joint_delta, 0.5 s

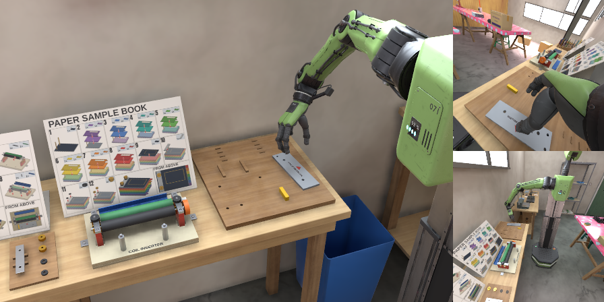R joints -64 70 55 62 65, 100 -562 124, -5 31 -95, 96 28 4, 71, tips 15 4 124, 23 90 126, 7 90 125, -10 40 66. Torso joints 877. Base. Camera 704 635 1052, -24 -78 -58, -95 30 -1

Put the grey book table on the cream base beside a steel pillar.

R504491510474491499t500500500i500500500m500500500r500500500 T492 B500500500
